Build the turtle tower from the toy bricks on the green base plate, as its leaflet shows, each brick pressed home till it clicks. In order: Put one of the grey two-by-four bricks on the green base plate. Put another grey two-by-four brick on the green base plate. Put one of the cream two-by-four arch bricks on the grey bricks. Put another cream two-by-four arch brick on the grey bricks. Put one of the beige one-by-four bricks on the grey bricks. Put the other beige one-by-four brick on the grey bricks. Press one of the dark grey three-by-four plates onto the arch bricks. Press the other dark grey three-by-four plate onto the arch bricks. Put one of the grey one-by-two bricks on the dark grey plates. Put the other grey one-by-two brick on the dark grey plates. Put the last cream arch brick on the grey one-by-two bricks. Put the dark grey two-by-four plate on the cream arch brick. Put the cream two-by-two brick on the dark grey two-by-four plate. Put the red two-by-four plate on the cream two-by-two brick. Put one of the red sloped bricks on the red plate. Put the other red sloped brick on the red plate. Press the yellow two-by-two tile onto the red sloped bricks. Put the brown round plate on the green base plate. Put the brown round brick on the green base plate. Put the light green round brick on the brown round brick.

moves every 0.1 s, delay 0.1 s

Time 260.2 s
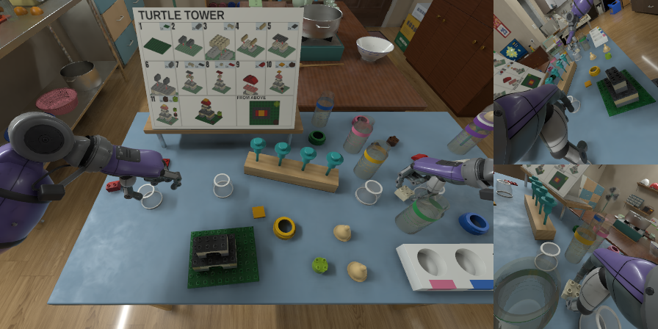C552 R610629326488599493454500589015t515526624i515567625m507544572r490541564e618561240 L451608311500600499406500467039t515491616i515416617m506457574r490460566e397582244 E500552

R500489500t501518495m500500497r500500497
Rm500500497
Rt502517495m500500497r500500497
Rm500500497r500500497
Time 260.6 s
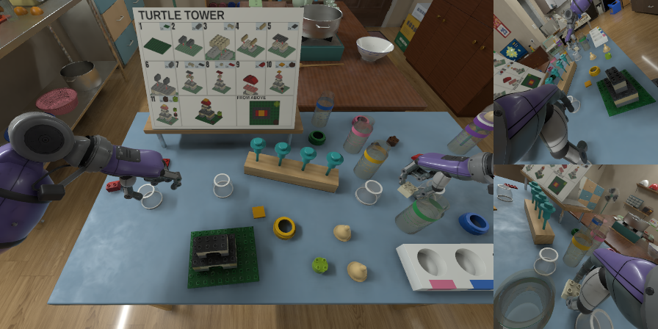C552 R610627326488599493454500589014t515526624i516567625m507544569r490541561e619559239 L451608311500600499406500467039t515491616i515416617m506457574r490460566e397582244 E500552

hold
Rm500500497r500501497
R501500500
Rm500500497
Rm500501498r500501499
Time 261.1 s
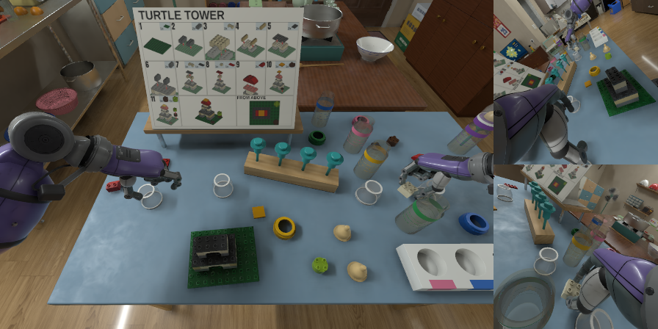C552 R610627326488599493454500589014t515526624i516567625m507544565r490542557e619559239 L451608311500600499406500467039t515491616i515416617m506457574r490460566e397582244 E500552

hold
hold
R500486500500497500500
R500469500500494500500
